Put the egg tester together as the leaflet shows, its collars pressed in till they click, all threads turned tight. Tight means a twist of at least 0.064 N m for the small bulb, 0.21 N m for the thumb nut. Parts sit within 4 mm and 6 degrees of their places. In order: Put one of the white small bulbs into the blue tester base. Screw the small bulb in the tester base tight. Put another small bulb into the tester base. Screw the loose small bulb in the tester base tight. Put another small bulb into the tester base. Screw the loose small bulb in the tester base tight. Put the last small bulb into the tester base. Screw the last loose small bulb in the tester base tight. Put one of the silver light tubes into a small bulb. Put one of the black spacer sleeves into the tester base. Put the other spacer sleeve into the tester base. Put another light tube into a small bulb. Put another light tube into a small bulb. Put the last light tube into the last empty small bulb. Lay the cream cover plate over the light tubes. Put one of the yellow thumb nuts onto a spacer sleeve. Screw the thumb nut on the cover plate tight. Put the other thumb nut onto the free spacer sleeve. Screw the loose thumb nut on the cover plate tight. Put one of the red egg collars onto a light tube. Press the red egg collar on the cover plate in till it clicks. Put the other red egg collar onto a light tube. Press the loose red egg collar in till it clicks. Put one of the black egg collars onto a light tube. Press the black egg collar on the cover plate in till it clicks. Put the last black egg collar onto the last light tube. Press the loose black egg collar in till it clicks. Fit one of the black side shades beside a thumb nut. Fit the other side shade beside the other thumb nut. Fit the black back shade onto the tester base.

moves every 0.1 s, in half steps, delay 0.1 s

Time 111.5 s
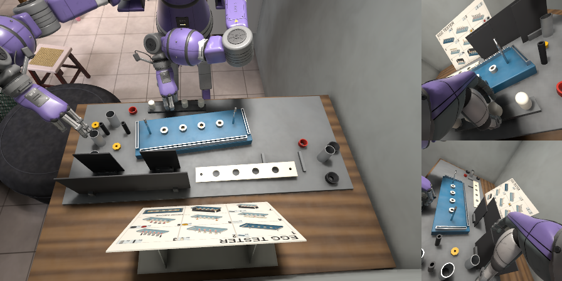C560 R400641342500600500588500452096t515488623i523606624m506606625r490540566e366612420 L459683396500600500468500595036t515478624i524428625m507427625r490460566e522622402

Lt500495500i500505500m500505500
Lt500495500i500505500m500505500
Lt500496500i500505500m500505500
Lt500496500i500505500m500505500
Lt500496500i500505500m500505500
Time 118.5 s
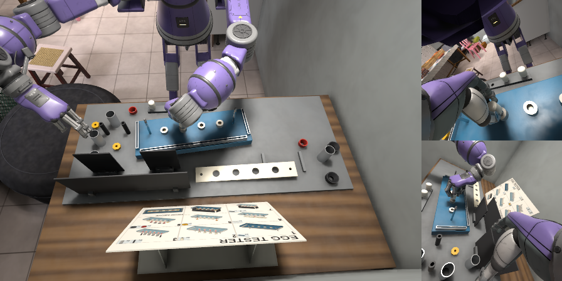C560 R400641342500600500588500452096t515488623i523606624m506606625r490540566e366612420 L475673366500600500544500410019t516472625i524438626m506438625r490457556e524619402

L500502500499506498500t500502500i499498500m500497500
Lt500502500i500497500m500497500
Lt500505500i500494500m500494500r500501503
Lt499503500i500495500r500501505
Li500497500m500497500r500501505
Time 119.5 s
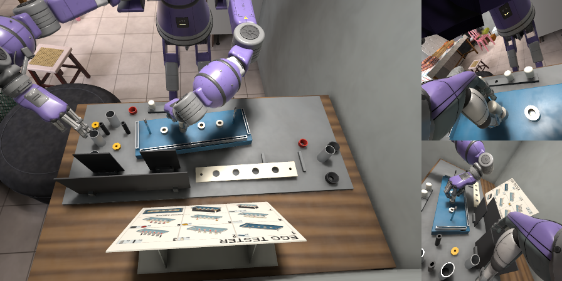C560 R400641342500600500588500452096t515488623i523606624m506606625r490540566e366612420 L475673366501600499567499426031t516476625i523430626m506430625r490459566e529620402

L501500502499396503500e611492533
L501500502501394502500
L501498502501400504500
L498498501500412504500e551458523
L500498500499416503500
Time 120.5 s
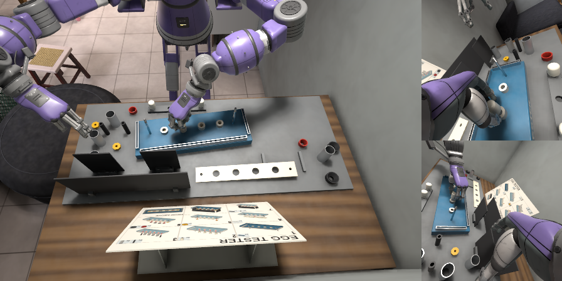C560 R400641342500600500588500452096t515488623i523606624m506606625r490540566e366612420 L475674367501600500575499566030t516476625i523430626m506430625r490460566e560607413

L499500498498408501500
L499500498498400501500e445512472
L499500498500396500500
L497500499500394500500e408512466
L498500501501394497500
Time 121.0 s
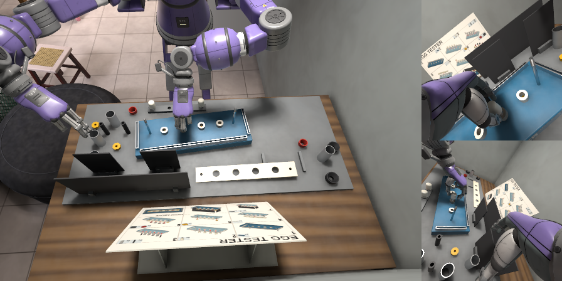C560 R400641342500600500588500452096t515488623i523606624m506606625r490540566e366612420 L475673366499600500498500600030t516476625i523430626m506430625r490460566e548610407

L500500500501396497500e406518477
L501502502501396497500e411496484
L501502502501394497500e408474489
L498500501501394497500
L498498501502398499500t499497500i500503500m500501500
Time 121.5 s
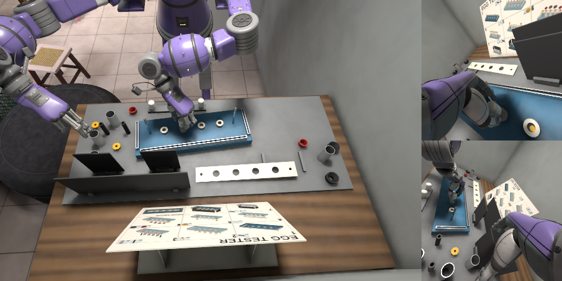C560 R400641342500600500588500452096t515488623i523606624m506606625r490540566e366612420 L475673366500600499412500547030t516476625i523430626m506430625r490460566e525610402

L500500504502418499500t499493500i500507500m500505500e448514503
L501496504500444500500t500493500e467494502
R500500500 L501494502500472500500t500493499i500507499m500505499
L501498502500490500500t500498499i500502499m500505500
Lm501505500
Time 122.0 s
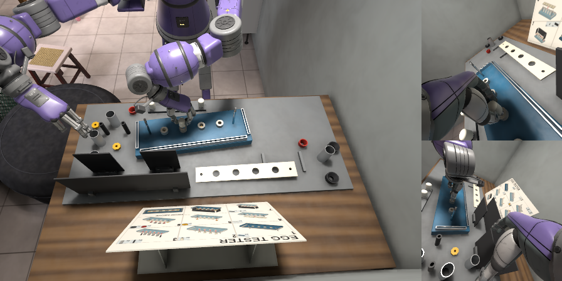C560 R400641342500600500588500452096t515488623i523606624m506606625r490540566e366612420 L475673367500600500400500494020t515471625i524436626m506436625r490460566e512612402

Lt500497499i500502499m501500500
L500500500500502500500t501491498i500504499m500500499
L500500500500532500500t501488497i499505499m499502498r500500497e512480498
L500500500500572500500e533452498
L502500499500598500500i499506499m500504499r500500497
L503498501500602500500t501489497i499507498r500500497e565460503
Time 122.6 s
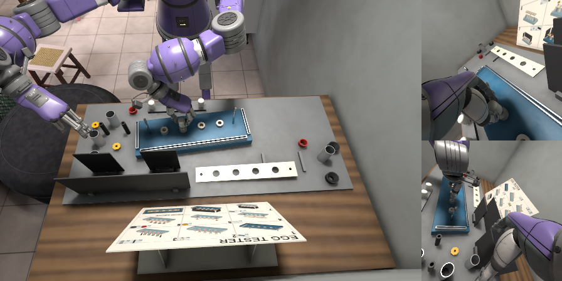C560 R400641342500600500588500452096t515488623i523606624m506606625r490540566e366612420 L475673367500600500401500510018t515470625i524436626m506437625r490460564e516608402

L500500500502604499500t501488497i499508498m500505498
L500500500502602499500t501487497r500500497
L500498500500604500500r500499497
L500498500500606500500
L500500500501606502500r500499497e587488527
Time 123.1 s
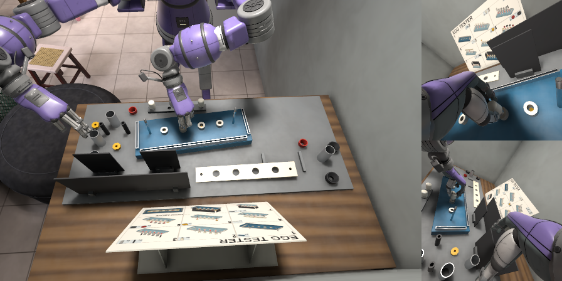C560 R400641342500600500588500452096t515488623i523606624m506606625r490540566e366612420 L475673367501600500458500591017t515469625i524437626m506437625r490459559e535601404

L500500500501606502500
L499498503501600502500
L499500503502600499500r500499499e552484525
L499500503502590499500
L498498501501576502500
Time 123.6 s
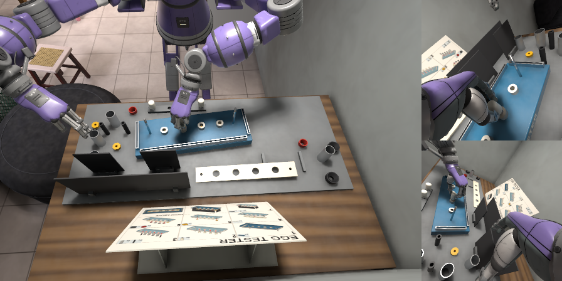C560 R400641342500600500588500452096t515488623i523606624m506606625r490540566e366612420 L476673367501600500550500587017t514469625i524436626m506436625r490458556e554598411

L498498501501564502500
L498498501501562502500
L498498501502564499500t504488497m500506498e511564496
L498498501502566499500e509594495
L498498501501572502500e495600493
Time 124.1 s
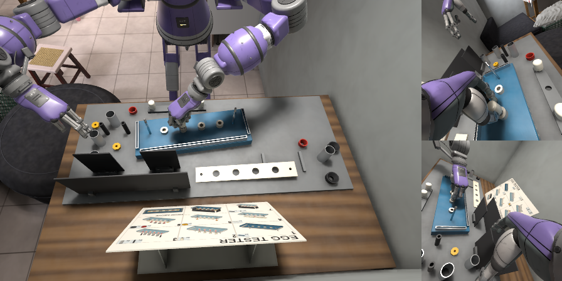C560 R400641342500600500588500452096t515488623i523606624m506606625r490540566e366612420 L476673367501600499592499540017t514469625i524437626m506437625r490457556e558602412

L499498503500586500500
L499498503502600499500
L499498503502604499500
L499498503502606499500
L500498504499604498500e387496467
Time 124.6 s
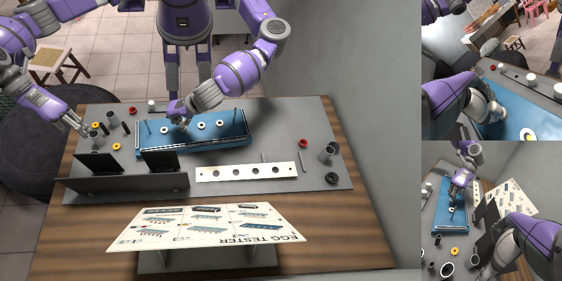C560 R400641342500600500588500452096t515488623i523606624m506606625r490540566e366612420 L475673366500600499592500462017t515470625i524437626m506438625r490457556e546619407

L500498504499598498500t501491497i499505498m500503498
L500498504501574497500t500497500i500501500m500501500e407484486
L499498503501536497500t500499500i500499500m500499500
L501498502499476496500t500499500i500497501m500497501
L503500501499422496500t500500499i500497500m500497500
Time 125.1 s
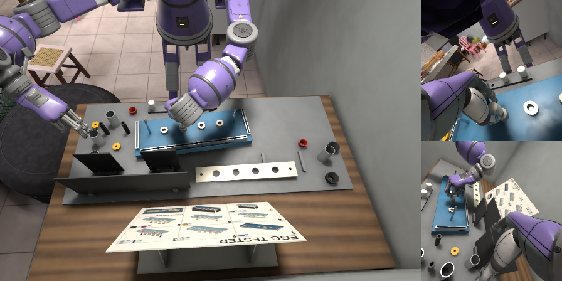C560 R400641342500600500588500452096t515488623i523606624m506606625r490540566e366612420 L475673367499600500545501411020t515473626i524437626m506438625r490457556e524618402

L504500500499400498500t500500499i500496500m500496500e617500522
L503500501500394500500t500505499i500494500m500494500r500501502
L501500502500392500500t500504499i500496499m500496500r500501505
L500500500501396502500r500503506e583474533
L500500500501408502500t501500500r500502506
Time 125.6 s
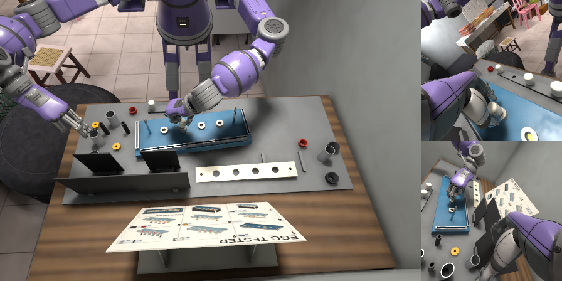C560 R400641342500600500588500452096t515488623i523606624m506606625r490540566e366612420 L475673367501600499594499465029t515475625i524431626m506432625r490458557e550617408

L502500499499416503500t500499500m501500500r500501505e537444518
L500500500498420501500
L501498502499426503500e510448509
L500500504501430502500r500500501e508494505
L501502502500428500500e504524500
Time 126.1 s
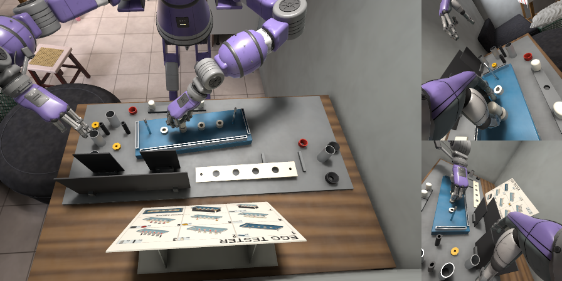C560 R400641342500600500588500452096t515488623i523606624m506606625r490540566e366612420 L475673367501600499587499548030t515476624i524430625m507431625r490460565e559604413

L501502497500420500500
L499498496498412501500
L497498499498406501500
L499498498498398501500e435510469
L499500498500396500500
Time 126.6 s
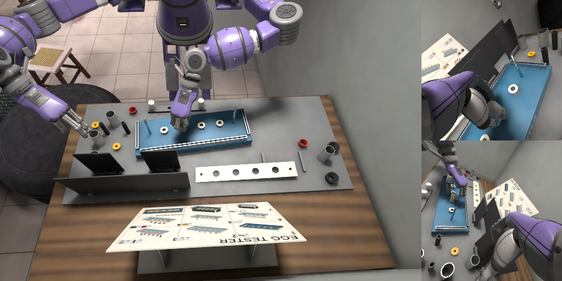C560 R400641342500600500588500452096t515488623i523606624m506606625r490540566e366612420 L475673367500600500530500595030t515476624i524430625m507431625r490460566e555609410

L500500500499396498500e413510468
L498502501501396497500
L498502501501394497500e404512478
L499502503501396497500e405484484
L501500502501396497500e405458491
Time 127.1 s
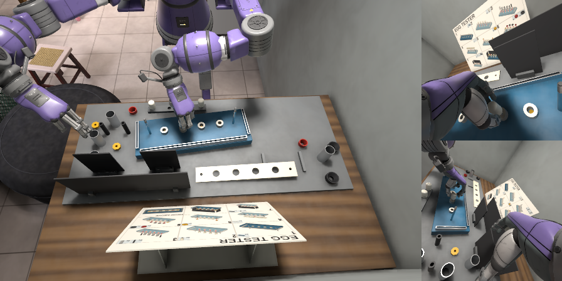C560 R400641342500600500588500452096t515488623i523606624m506606625r490540566e366612420 L475673366499600500439500579030t515476624i524430625m507431625r490460566e533613403

L500498500501394497500e416478497
L500498500500400500500t500497500i500501500m500502500
L499502503500426500500t500495500i500503500m500505500
L501504502502454499500
L501502502502478499500t500496500i500503500m500505500
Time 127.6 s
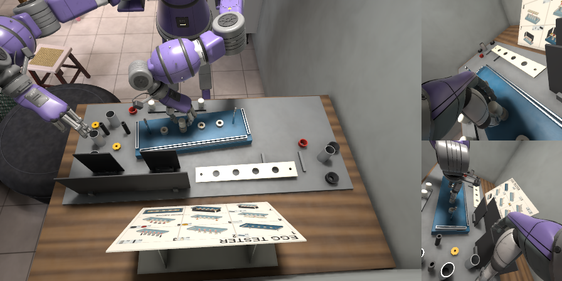C560 R400641342500600500588500452096t515488623i523606624m506606625r490540566e366612420 L475673367500600499400500503026t515473624i524431625m507433625r490460566e514611402

L500500500t500499500i500503500m500505500
Lt500501500i500503500m500505500
Li500503501m499500500
L500502500500508500500i500504501m500499500
L499500498498544501500i500505500e518472497
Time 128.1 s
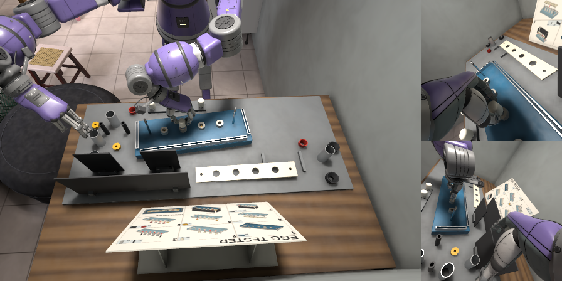C560 R400641342500600500588500452096t515488623i523606624m506606625r490540566e366612420 L475673367500600500400500493021t515473625i524436625m506438626r490460566e512612402

L499500498498582501500t500496499i500502499m500502499e542450499
L501500502500600500500t501492498i499503498m500505498r500499498
L501500502502604499500t501488497i499505498m500507498r500500497e563460504
L500498500502602499500i499506498r500500497
L500498500500602500500r500500497
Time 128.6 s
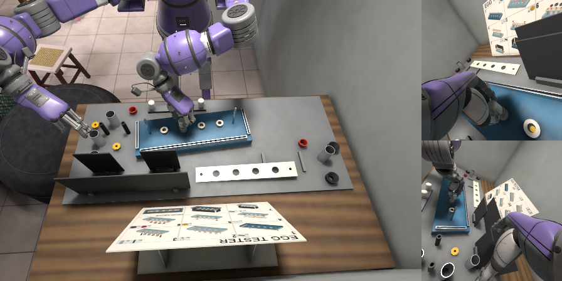C560 R400641342500600500588500452096t515488623i523606624m506606625r490540566e366612420 L475673367500600499414501551018t516471624i524437625m506438625r490460565e523603402

L498498501500604500500r500500497
L498498501500606500500m499506497r500500497
L499498503501604502500r500499497e585492528
L499498503503602501500
L499498503503600501500r500499498e564490529
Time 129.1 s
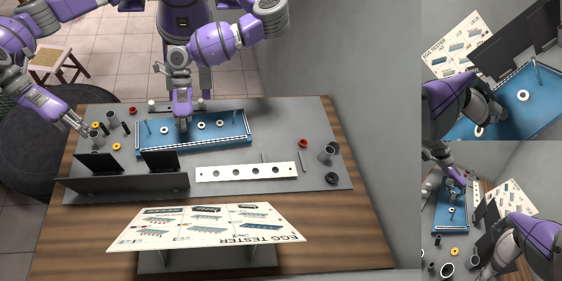C560 R400641342500600500588500452096t515488623i523606624m506606625r490540566e366612420 L475673367501600499503500600017t515470624i524437625m506438625r490459559e546599407

L499500503503598501500
L499498503501584502500t500491498m500507497r500499498
Re500500500 L499498503501568502500e510482509
L501498502501562502500
L498498501502558499500e508528499
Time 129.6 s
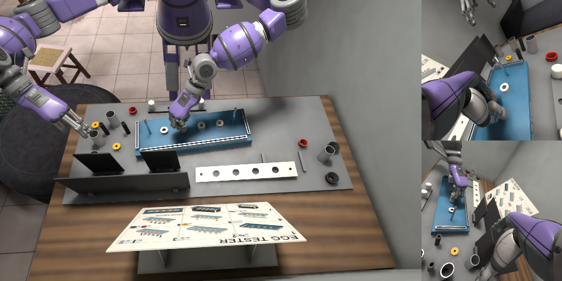C560 R400641342500600500588500452096t515488623i523606624m506606625r490540566e366612420 L475673367501600499575500566017t514469624i524437625m506437625r490458556e556596412

L498498501502562499500e516572498
L498498501503566501500e512596498
L498498501501574502500e490596491
L501498502500586500500
L501498502500598500500
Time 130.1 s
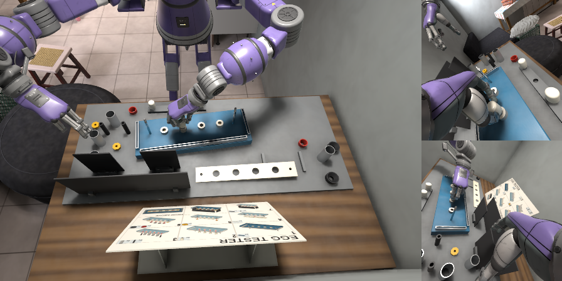C560 R400641342500600500588500452096t515488623i523606624m506606625r490540566e366612420 L475673366500600499599500512017t514470624i524438625m506438625r490458556e557613411

L498498501500604500500
L499498503500608500500
L499498503499606498500e381490468
L499498503501594497500t501494498i499503499m500504498
L501496502499566496500t500498500i500499500m500501500
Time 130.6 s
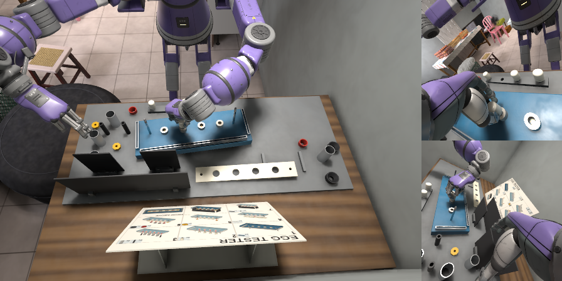C560 R400641342500600500588500452096t515488623i523606624m506606625r490540566e366612420 L475674367499600500575501434017t514471624i524438625m506438625r490458556e534620403

L501498502499522496500t499500500m500498500
L502500499499462496500t499500499i500497500m500497500e544494505
L502500499499416498500t500500499i500497500m500497500
L504500499499396498500t500501499i500496500m500497500e618496524
L502500499498394501500t501503500i500495500m500494500r500501503
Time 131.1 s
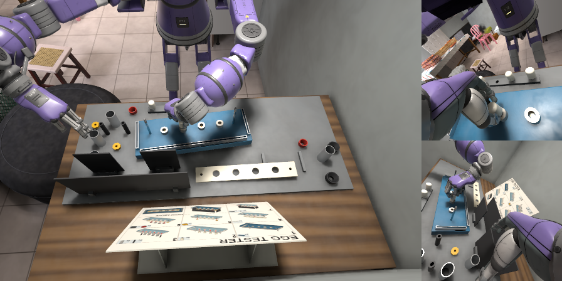C560 R400641342500600500588500452096t515488623i523606624m506606625r490540566e366612420 L475673367500600500562500422022t514474624i524437625m506437625r490458556e534619403

L500500500498394501500t501502500r500501505e598482534
L500500500499400503500r500502506
L500498500499408503500m501499500r500501506e559458527
L502500499499418503500e537440520
L502500499498424501500r500500503
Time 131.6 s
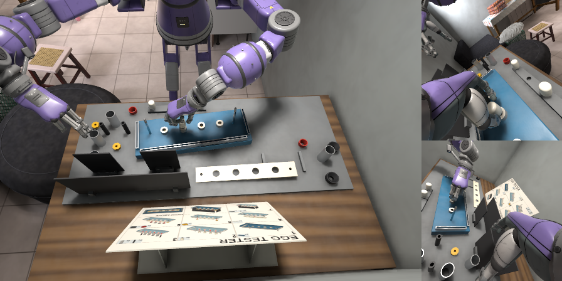C560 R400641342500600500588500452096t515488623i523606624m506606625r490540566e366612420 L475673367501600500599499512030t515476624i524431625m506431625r490460563e556613411

L501498502499428503500e507454508
L499500503501430502500e503486503
L500500500501426502500
L500500500500422500500
L497498499498416501500
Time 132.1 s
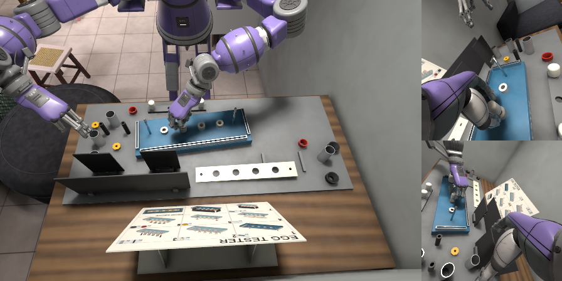C560 R400641342500600500588500452096t515488623i523606624m506606625r490540566e366612420 L476673367501600500570499572030t515476624i524431625m507431625r490460566e559604413

L497500499498404501500e450512474
L499500498500400500500
L499500498500396500500e422508467
L500502500499394498500
L498500501499394498500
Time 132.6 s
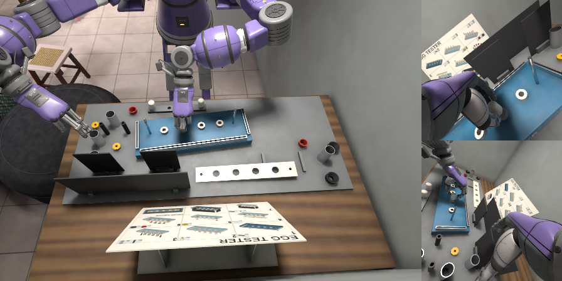C560 R400641342500600500588500452096t515488623i523606624m506606625r490540566e366612420 L475673367499600500491500600030t515476624i524431625m507431625r490460566e546607406

L499500503501398497500e409520480
L501502502501396497500e410502487
L501502502502396499500e409486491
L498500501502396499500e420490498
L498498501500402500500t500498500i500502500m500503500
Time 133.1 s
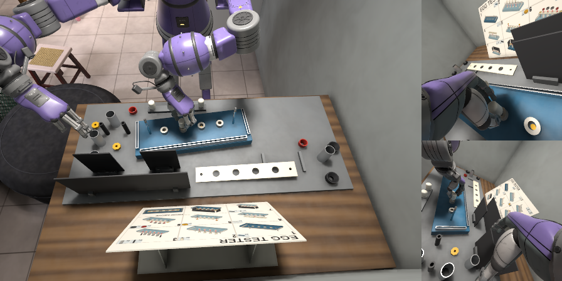C560 R400641342500600500588500452096t515488623i523606624m506606625r490540566e366612420 L475673367500600499418500557030t515476624i524431625m507431625r490460566e523609402

L499502503500428500500t500496500i500503500m500504500
L501504502502458499500m500504500
L500502500502480499500t500497500i500503500m500504500
L500502500t500497500i500503500m500504500
Lt500497500i500503500m500504500
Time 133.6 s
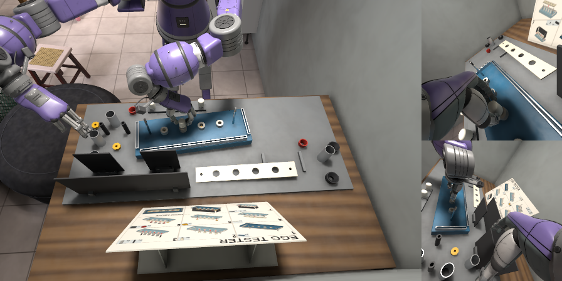C560 R400641342500600500588500452096t515488623i523606624m506606625r490540566e366612420 L475674367500600500400500494023t515472624i524434625m507435625r490460566e512612402

Lt500501500i500501500m500505500
L500500500500510500500t500498500m500501500
L499500498500548500500t501493499i500501500m499501499r500500499e521470499
L499500498500584500500t501491498i499502499m499501498r500500497e540448500
L500500500500600500500i499503499m500503498
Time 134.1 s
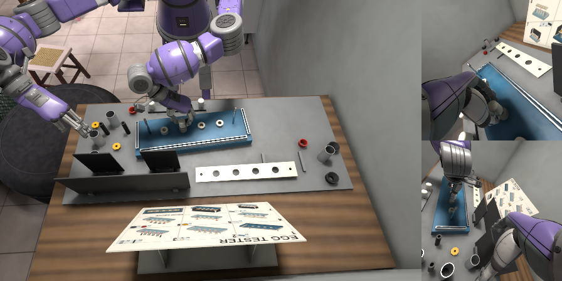C560 R400641342500600500588500452096t515488623i523606624m506606625r490540566e366612420 L475674367500600500400500508019t515471624i524435625m506438625r490460566e514610402

L502500499500602500500t500493498i499504499m500504499r500500497
L502498499500604500500t500492498i500505499m500505499r500500497
L500498500500604500500
L500500500500602500500t500490497i499506499m500506498r500500497
L500498500501604502500e588480525
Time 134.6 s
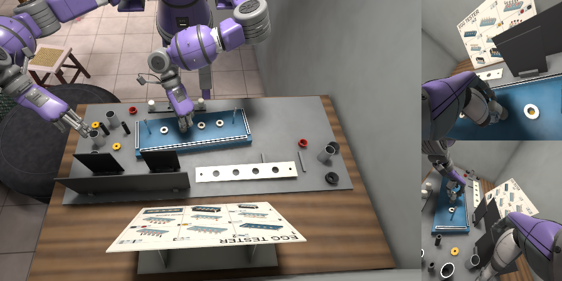C560 R400641342500600500588500452096t515488623i523606624m506606625r490540566e366612420 L475674367501600500449501586018t515470624i524436625m506438625r490460561e532601403

L498498501501602502500r500499497
L498500501500602500500e575492530
L498500501500600500500
L499500503503598501500r500499499e543482523
L499500503503582501500
